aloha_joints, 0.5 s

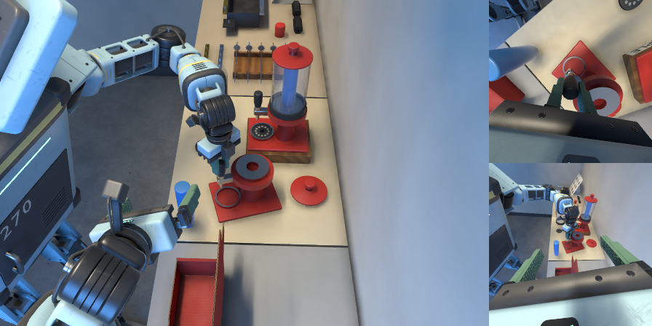R joints 92 23 -35 92 -66 84 -48, 446 -29 531, -16 89 -42, 89 31 32, 110. L joints 71 71 -62 120 -101 92 -159, 383 354 164, 0 0 -100, 43 90 0, 26. Torso joints 489. Base. Camera 713 -379 1106, -22 62 -76, 94 34 1
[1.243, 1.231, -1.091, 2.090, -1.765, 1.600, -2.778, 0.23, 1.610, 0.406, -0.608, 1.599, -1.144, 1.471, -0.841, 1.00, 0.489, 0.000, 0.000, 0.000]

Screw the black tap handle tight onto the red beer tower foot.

[1.240, 1.237, -1.088, 2.092, -1.760, 1.590, -2.773, 0.38, 1.611, 0.406, -0.608, 1.598, -1.144, 1.471, -0.841, 1.00, 0.489, 0.000, 0.000, 0.000]
